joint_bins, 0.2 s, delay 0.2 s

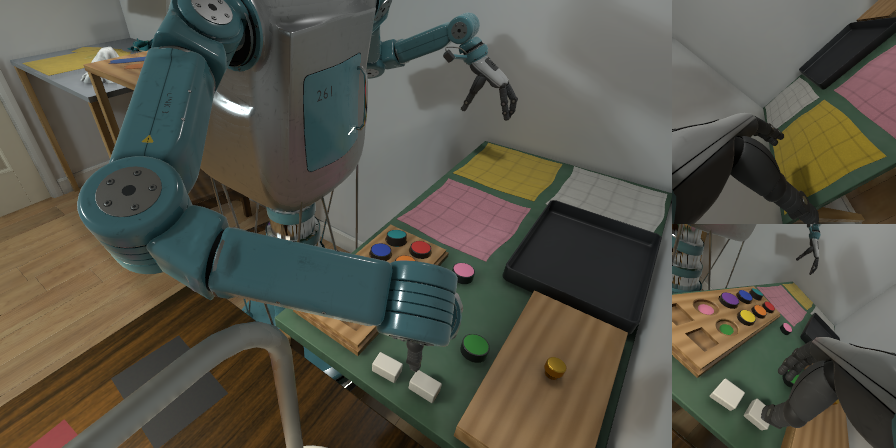R joints 58 57 -61 84 106 -67 -73, 475 -291 77, 0 1 -100, 8 100 1, 50, tips 15 14 125, 22 79 126, 4 79 125. L joints -24 40 45 130 57 -78 0, 333 460 144, 0 0 -100, -100 0 0, 96, tips 15 12 123, 21 -106 124, 4 -106 125. Torso joints 291. Base. Camera 554 -647 552, -43 67 -60, 84 54 -1

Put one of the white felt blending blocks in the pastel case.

124 123 128 118 127 131 120 134 128 128 128 128 128 128 128 128 128 128 128 128 128 128 128 128 255 128 128 128 128 128 128 128 128 128 128 128 128 128
